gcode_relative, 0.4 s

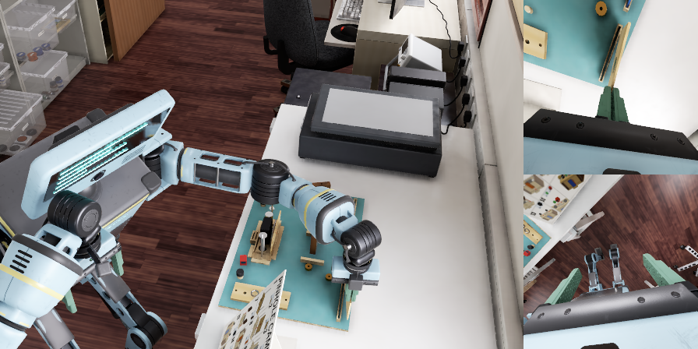R 340 -133 333, 0 0 -100, 0 -100 0, 110. L 686 344 102, 0 1 -100, 84 55 0, 3. Base. Camera 1047 -508 1257, -46 61 -65, 79 62 1

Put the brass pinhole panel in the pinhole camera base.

T2 G91 G1 X-61.8 Y6.6 Z34.7 A-0.3 B0.2 C-1.4 S0.0
